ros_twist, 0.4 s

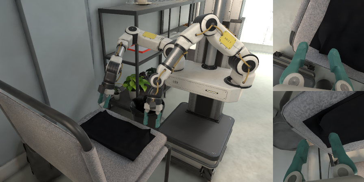R 466 -379 527, 37 -14 -92, 25 97 -5, 39. L 463 -80 526, 37 12 -92, 19 -98 -5, 40. Camera 1052 268 1075, -71 -51 -49, -58 81 -2

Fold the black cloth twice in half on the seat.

right_twist: {linear: {x: 0.000, y: 0.000, z: 0.001}, angular: {x: 0.75, y: -0.28, z: -1.86}}
right_gripper: {position: 0.039}
left_twist: {linear: {x: 0.005, y: -0.049, z: -0.001}, angular: {x: 0.00, y: 0.02, z: -0.67}}
left_gripper: {position: 0.040}
